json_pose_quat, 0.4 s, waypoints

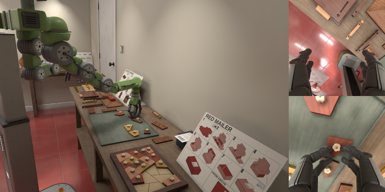R 655 -129 32, 0 0 -100, 99 13 0, 23, tips 19 -19 146, 18 20 147, -18 19 146, -18 -20 147. L 459 463 209, 0 0 -100, 34 -94 0, 126, tips 18 74 147, 18 -74 147, -18 -74 147, -18 74 147. Base. Camera -303 -1172 640, 68 67 -30, 71 -70 4
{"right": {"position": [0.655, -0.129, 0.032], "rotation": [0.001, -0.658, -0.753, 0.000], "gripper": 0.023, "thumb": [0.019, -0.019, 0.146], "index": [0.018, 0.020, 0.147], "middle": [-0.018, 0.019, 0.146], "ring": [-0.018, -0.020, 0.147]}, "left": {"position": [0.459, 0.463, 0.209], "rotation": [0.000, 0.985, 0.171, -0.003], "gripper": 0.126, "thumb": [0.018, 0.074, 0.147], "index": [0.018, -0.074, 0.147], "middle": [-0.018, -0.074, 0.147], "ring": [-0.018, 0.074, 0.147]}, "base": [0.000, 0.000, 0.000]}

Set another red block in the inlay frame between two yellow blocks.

{"right": {"position": [0.655, -0.130, 0.032], "rotation": [0.001, -0.658, -0.753, -0.001], "gripper": 0.015, "thumb": [0.019, -0.017, 0.146], "index": [0.018, 0.016, 0.147], "middle": [-0.018, 0.015, 0.146], "ring": [-0.018, -0.015, 0.145]}}
